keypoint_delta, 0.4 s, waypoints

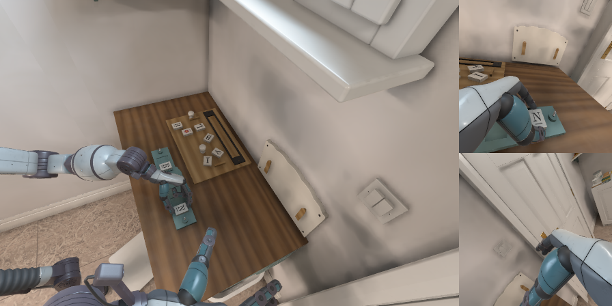R 56 432 93, 53 40 75, 78 10 -61, 119, tips 21 -14 152, 30 130 154, 6 130 155. L -126 824 378, 29 73 -62, -90 -2 -44, 28, tips 22 -25 153, 22 -91 155, 9 -56 79. Base. Camera 855, 7 78 62, 100 -9 0

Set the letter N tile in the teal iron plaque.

R500499501t500500500 L500499500496501498504501502t500502500i500498500m500500500 B500500500
